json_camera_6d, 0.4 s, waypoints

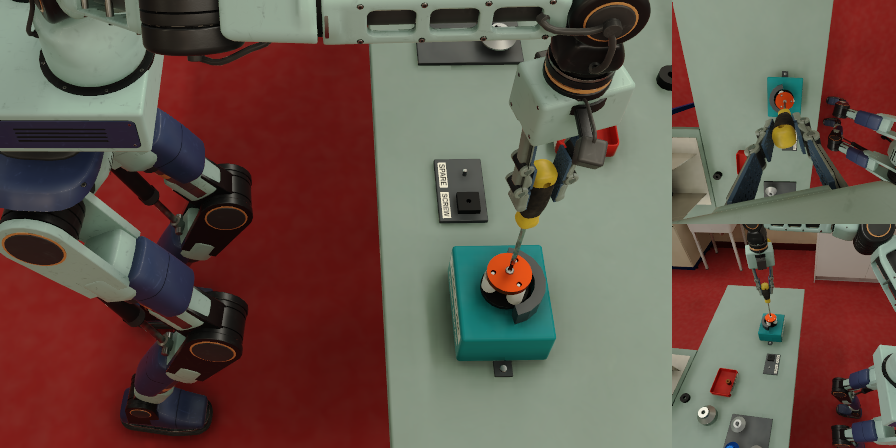R 220 -41 1021, -1 54 84, -95 25 -18, 31. Base. Camera 1891, 1 -54 -84
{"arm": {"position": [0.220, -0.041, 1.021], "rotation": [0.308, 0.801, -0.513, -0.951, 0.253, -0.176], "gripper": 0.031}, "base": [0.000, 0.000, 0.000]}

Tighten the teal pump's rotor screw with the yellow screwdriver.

{"arm": {"position": [0.221, -0.036, 1.024], "rotation": [-0.336, 0.791, -0.512, -0.942, -0.288, 0.173], "gripper": 0.023}, "base": [0.000, 0.000, 0.000]}
